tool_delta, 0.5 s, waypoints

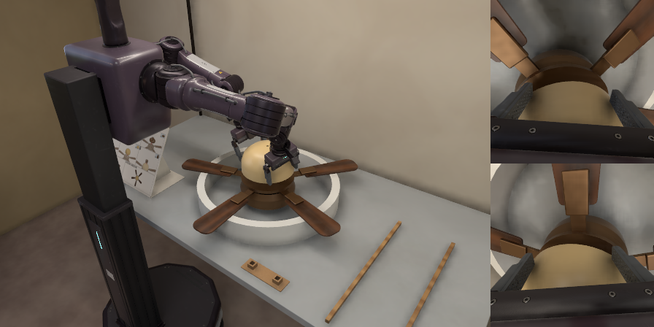R 103 772 1159, 8 96 27, -82 22 -52, 110. L 1 774 1324, 27 96 -3, 83 -21 52, 110. Base. Camera 944, -2 53 85, 100 4 0

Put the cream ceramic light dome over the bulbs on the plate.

R488500505500495499500 L487498504499495500500 B500500500
